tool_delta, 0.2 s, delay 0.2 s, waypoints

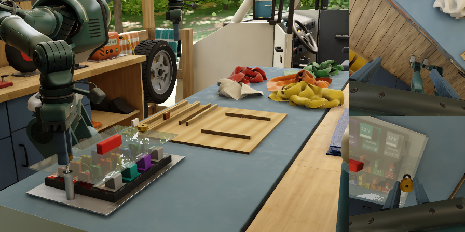R -241 327 833, 0 100 1, 2 1 -100, 28. L 4 202 1916, 0 100 0, -3 0 -100, 110. Base. Camera 435, -1 29 96, 100 3 0

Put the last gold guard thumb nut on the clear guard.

R502501503500500500494 L500500499 B500500500
